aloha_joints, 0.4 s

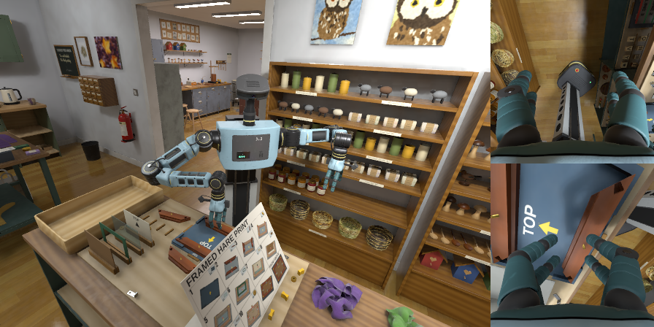R joints 39 63 -59 138 -118 95 92, 319 -198 82, 3 -1 -100, -91 41 -3, 40, tips 19 -28 131, 19 28 131, -19 28 131, -19 -28 131. L joints 96 99 -82 132 -81 101 -14, 318 369 239, 0 0 -100, 67 -74 0, 112, tips 19 66 131, 19 -66 131, -19 -66 131, -19 66 131. Torso joints 748. Base. Camera 1172 -297 787, -88 22 -42, 23 97 4
[1.680, 1.732, -1.438, 2.308, -1.419, 1.759, -0.247, 1.00, 0.019, 0.066, 0.131, 0.019, -0.066, 0.131, -0.019, -0.066, 0.131, -0.019, 0.066, 0.131, 0.673, 1.093, -1.030, 2.409, -2.066, 1.654, 1.608, 0.36, 0.019, -0.028, 0.131, 0.019, 0.028, 0.131, -0.019, 0.028, 0.131, -0.019, -0.028, 0.131, 0.748, 0.000, 0.000, 0.000]

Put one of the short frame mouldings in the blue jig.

[1.680, 1.732, -1.438, 2.308, -1.419, 1.759, -0.247, 1.00, 0.019, 0.066, 0.131, 0.019, -0.066, 0.131, -0.019, -0.066, 0.131, -0.019, 0.066, 0.131, 0.750, 1.207, -1.002, 2.319, -1.936, 1.580, 0.811, 0.36, 0.019, -0.029, 0.131, 0.019, 0.028, 0.131, -0.019, 0.029, 0.131, -0.019, -0.028, 0.131, 0.748, 0.000, 0.000, 0.000]
